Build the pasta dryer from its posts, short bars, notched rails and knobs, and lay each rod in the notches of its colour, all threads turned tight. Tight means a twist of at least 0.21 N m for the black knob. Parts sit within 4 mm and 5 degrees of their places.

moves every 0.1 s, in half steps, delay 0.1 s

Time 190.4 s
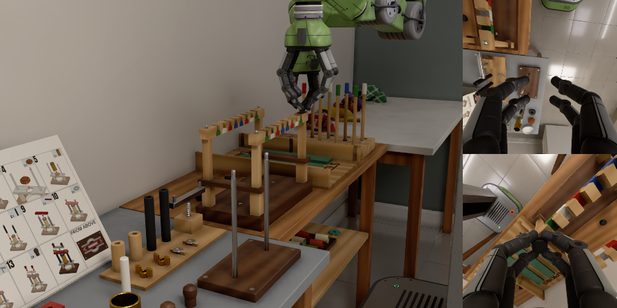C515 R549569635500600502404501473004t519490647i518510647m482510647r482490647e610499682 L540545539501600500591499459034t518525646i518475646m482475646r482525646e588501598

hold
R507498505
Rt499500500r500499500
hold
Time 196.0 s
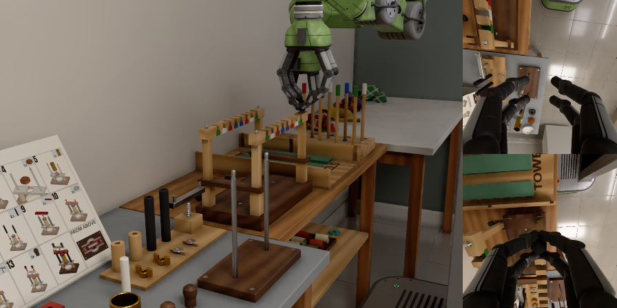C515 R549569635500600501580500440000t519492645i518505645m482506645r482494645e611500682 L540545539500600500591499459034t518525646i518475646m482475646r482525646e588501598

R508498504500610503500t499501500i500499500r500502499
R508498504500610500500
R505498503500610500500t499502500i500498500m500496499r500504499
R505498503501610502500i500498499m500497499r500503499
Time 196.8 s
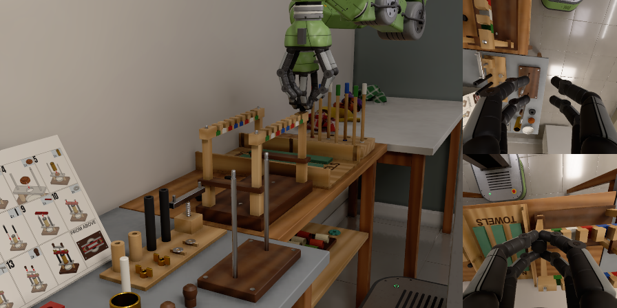C515 R549568635500600501438501422000t519492645i518506645m482507646r482493646e611501683 L540545539501600500591499459034t518525646i518475646m482475646r482525646e588501598

R505498503500602500500t499501500i500499500m500498499r500502499
R505498503501566502500m500497499
R507498502500526503500m500498499
Ri500500501m500499500r500501500
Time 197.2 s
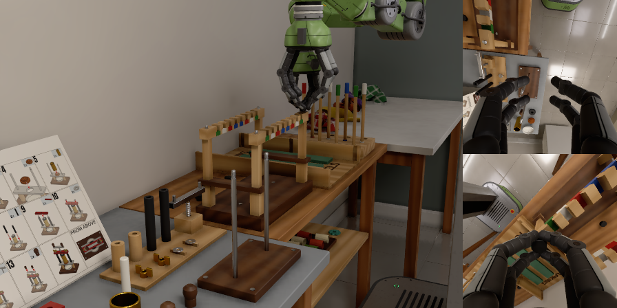C515 R549569635500600502405501470000t519492646i518506645m482507646r482493646e610500682 L540545539501600500591499459034t518525646i518475646m482475646r482525646e588501598

Rt500499500i500501501
R507498505m500500499r500499500
Rt500497500i500504500m500503500r500497500
R507498505500498500500t500492501i500510501m500509501r500491501
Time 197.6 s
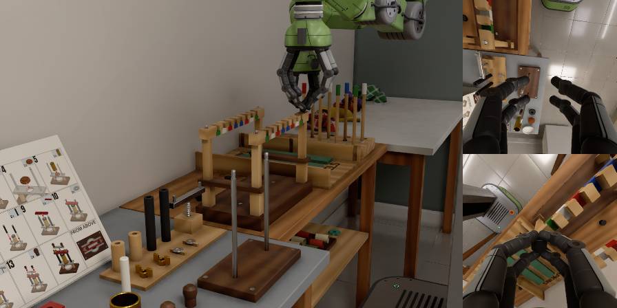C515 R549568635500600501405500470000t519491646i518506646m482508646r482493646e611502683 L540545539501600500591499459034t518525646i518475646m482475646r482525646e588501598

R505498503500492500500t500490501i500514501m500512501r500487501
R505498503500482500500t500492501i500513502m500511501r500488501
R505496503500448500500i500507500m500506500r500493500
R508496504500412500500t500498500i500503500
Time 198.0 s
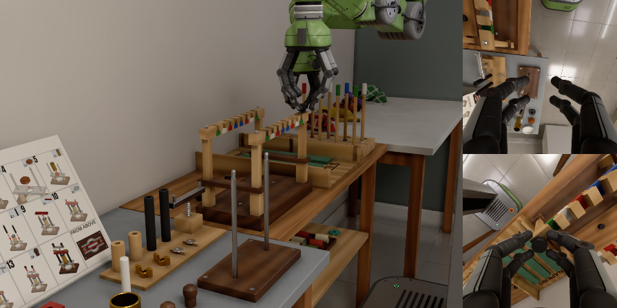C515 R549569635500600501407500464020t519481647i518518647m482518647r482482647e611501683 L540545539501600500591499459034t518525646i518475646m482475646r482525646e588501598

R507498502499396498500
R505498503500392497500
R505496503500392500500
R508498504500392500500r500501500
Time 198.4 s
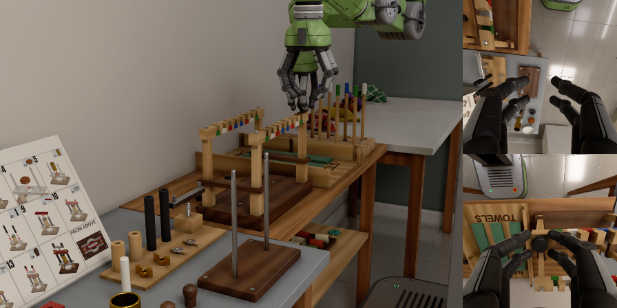C515 R549568635501600501460501408025t519479647i518521646m482520647r482479646e610500682 L540545539500600500591499459034t518525646i518475646m482475646r482525646e588501598

R508498504500392500500
R505496503500392500500
R507498505500390497500
R505496503500392497500e499490498
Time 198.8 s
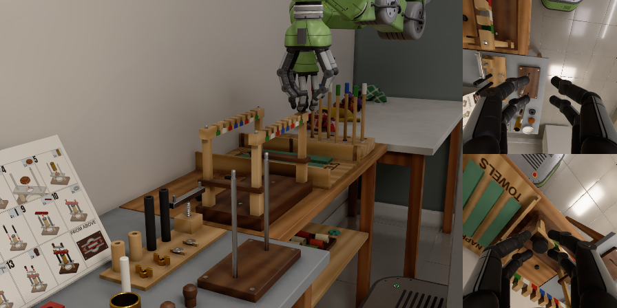C515 R550569635500600501537501407025t519479647i518521646m482520647r482480646e611501683 L540545539500600500591499459034t518525646i518475646m482475646r482525646e588501598

R505496503500392500500
R507500502500392500500
R505496503500390500500
R507496505499392498500
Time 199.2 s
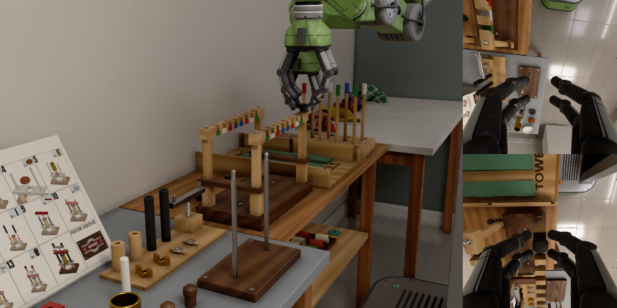C515 R549569635500600501592500461025t519479647i518521646m482520647r482480646e611501683 L540545539500600500591499459034t518525646i518475646m482475646r482525646e588501598

R507498505499392498500
R505498503500392500500
R507498502500392500500
R507498502500392500500
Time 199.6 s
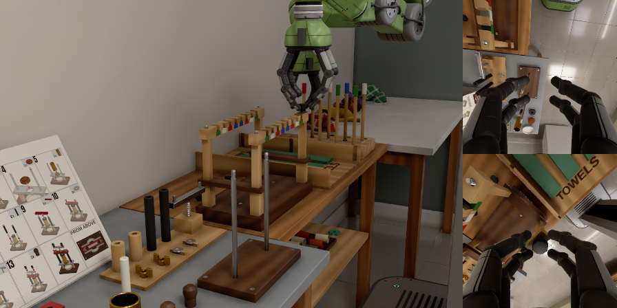C515 R549569636500600501593499538025t519479647i518521646m482520647r482480646e611499683 L540545539501600500591499459034t518525646i518475646m482475646r482525646e588501598

R505496503500392500500
R505498503500392500500
R505498503499392498500
R505498503499392498500t500503500i500497500m500498500r500502500
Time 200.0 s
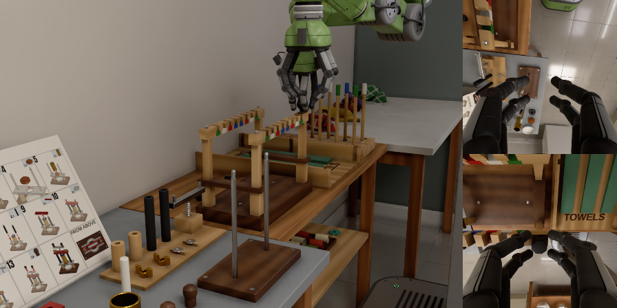C515 R550569635500600501538499592025t519479647i518521646m482520647r482480646e611497682 L540545539501600500591499459034t518525646i518475646m482475646r482525646e587501598

R507496505500390500500t500504499i500495499m500495499r500505499
R508498504500392500500t500503500i500498500m500498500r500501500
R507498502500392500500t500503499i500496499m500496499r500503499
R507498502500400500500t500510496i500487495m500487495r500513495
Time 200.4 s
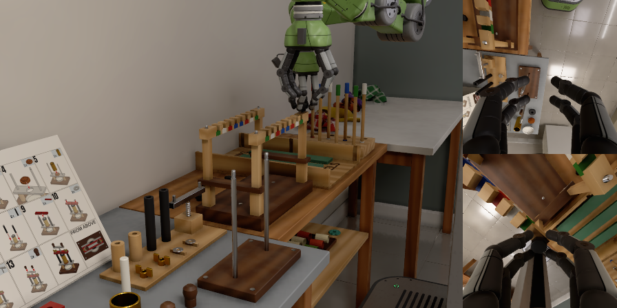C515 R550569635500600501461499592018t519483646i518517646m482517646r482483646e610493682 L540545539501600500591499459034t518525646i518475646m482475646r482525646e588501598

R505496503500436500500t500504500i500496500m500496500r500503500
R505496503500476500500i500499502m500499502r500501502
R507498505500498500500t500500502i500501503m500501503r500499503
R507498505500512500500t500503501i500498501m500498501r500502501
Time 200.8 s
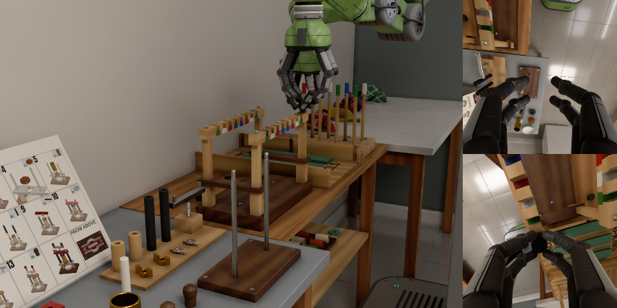C515 R549568635500600501429499571009t519488646i518512646m482512646r482487646e610490682 L540545539501600500591499459034t518525646i518475646m482475646r482525646e588501598

R507498505500550500500t500505498i500492497m500491497r500508497
R505498503498588501500t500515493i500478489m500477489r500522489
R507498505500606503500t500518491i500474486m500474486r500525487
R505496503501608502500t500514493i500480489m500480489r500520489
